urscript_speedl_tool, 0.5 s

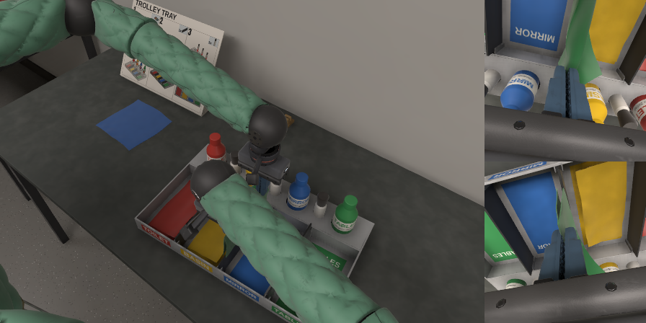R -30 750 463, 10 98 15, -84 0 54, 2. L 48 751 580, 0 100 0, -84 0 54, 2. Base. Camera 922, 0 75 67, 100 0 0

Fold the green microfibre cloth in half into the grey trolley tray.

speedl(in_tool([-0.001, 0.000, 0.000, 0.00, 0.00, 0.00]), a=5) # right
rq_move(245) # right
speedl(in_tool([-0.001, 0.000, 0.000, 0.00, 0.00, 0.00]), a=5) # left
rq_move(245) # left
set_base([0.015, -0.157, -0.003])
